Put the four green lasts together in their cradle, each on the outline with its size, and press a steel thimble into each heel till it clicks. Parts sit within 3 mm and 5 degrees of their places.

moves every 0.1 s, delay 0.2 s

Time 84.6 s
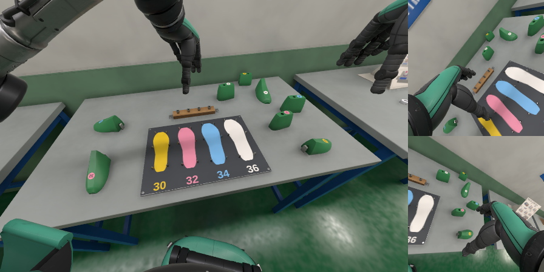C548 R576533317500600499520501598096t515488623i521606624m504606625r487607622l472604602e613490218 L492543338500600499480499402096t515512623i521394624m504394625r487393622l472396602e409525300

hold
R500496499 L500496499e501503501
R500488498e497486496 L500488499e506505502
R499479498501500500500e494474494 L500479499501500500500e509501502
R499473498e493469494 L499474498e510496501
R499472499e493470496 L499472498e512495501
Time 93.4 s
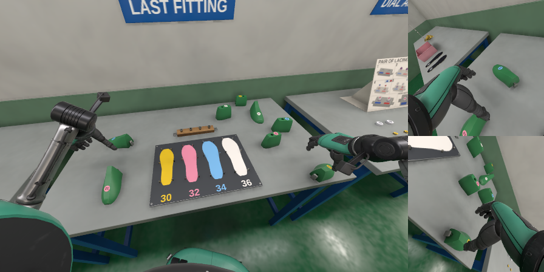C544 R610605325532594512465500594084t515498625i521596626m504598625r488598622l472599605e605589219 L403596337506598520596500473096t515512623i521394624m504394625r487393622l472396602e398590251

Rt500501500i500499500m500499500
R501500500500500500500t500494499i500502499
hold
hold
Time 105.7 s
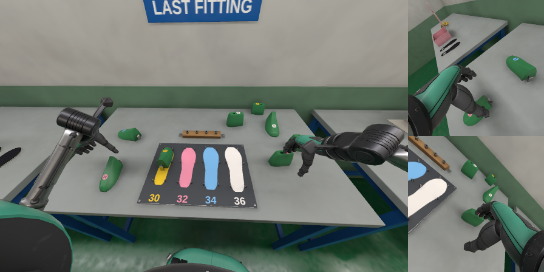C544 R577600319499600499498501600080t515499625i521594626m504594626r487595621l472596607e628553229 L403600337506598519596500473092t515507624i521399625m504400625r488399622l472399604e401591248

B511481524
hold
hold
hold
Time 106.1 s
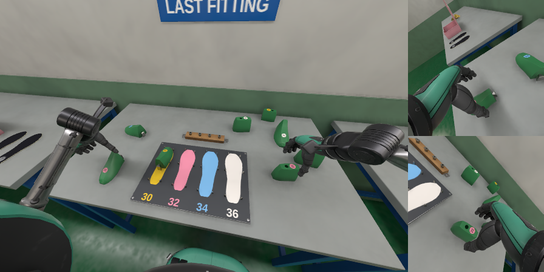C544 R577601319499600499498501600080t515499625i521594626m504594626r487595621l472596607e625552225 L403600337505598519596500473092t515507624i521399625m504400625r488399622l472399604e398591248

hold
hold
hold
hold
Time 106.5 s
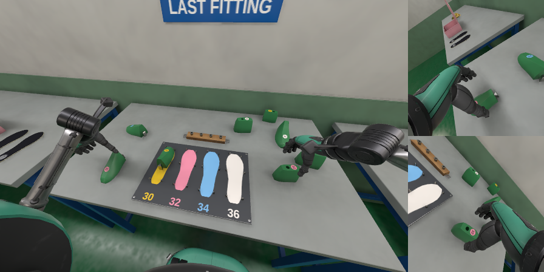C544 R577600319500600499498501600080t515499625i521594626m504594626r487595621l472596607e627553225 L404600337506598519596499473092t515507624i521399625m504400625r488399622l472399604e400591249

hold
L499505499t500497500i500503500m500502500r500502500l500502501
L500510499t500494500i500505500m500505500r500505500l500504502
L500517499i500505500m500505500r500505500
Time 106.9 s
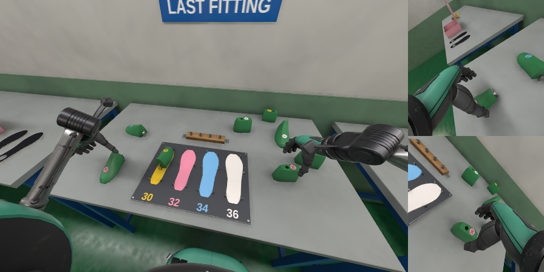C544 R577600319500600499498501600080t515499625i521594626m504594626r487595621l472596607e626552225 L403600337506598519596499473092t515507624i521399625m504400625r488399622l472399604e399591249

L499522499t500494500i500505500m500505500r500505500
L499527499t499494500i500505500m500505500r500505500l500503501
L499528499t499494500i500505500m500505500r500505500
L499527500t500494500i500505500m500505500r500505500
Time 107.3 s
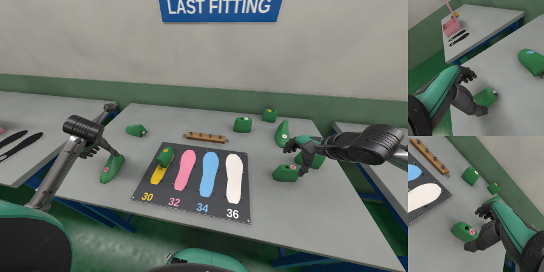C544 R577600319500600499498501600080t515499625i521594626m504594626r487595621l472596607e626552225 L403606337506598519596499473080t516501624i521406625m504405625r488405622l472403606e400593246

L500525500t500495500i500505500m500505500r500505500l501504502e502502491
L501520500t500495500i500505500m500505500r500505500l501509502e501501493
L500514500t500495500i500505500m500505500r500505500l500511502e501501495
L500507500t500495500i500505500m500505500r500505500l500507501e501501497
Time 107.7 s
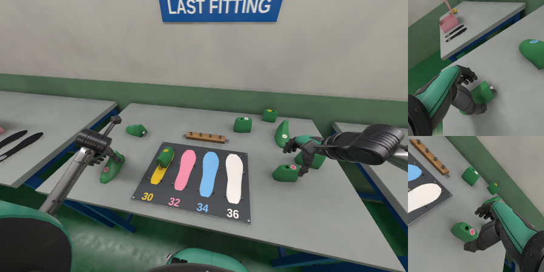C544 R577600319500600499498501600080t515499625i521594626m504594626r487595621l472596607e626552225 L403618337506598519596499473067t515493624i521412625m504411625r488411621l472406607e402594241

Lt500496500i500505500m500505500r500505500l500505500
Lt500496500i500505500m500505500r500505500l500505500
Lt500496500i500505500m500505500r500505500
Lt500496500i500505500m500505500r500505500l500504500
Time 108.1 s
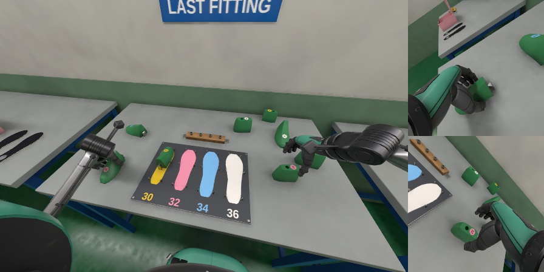C544 R577600319500600499498501600080t515499625i521594626m504594626r487595621l472596607e626552225 L403622337506598519596499473055t515488624i521418625m504417625r488417621l473417609e402594240

Lt500501500i500505500m500505500r500505500l500505500
Lt500499500i500501500m500501500r500506500
Lt501487498i500504499m500502499r500504500
Lt502474495i500509498m500504498r500501500
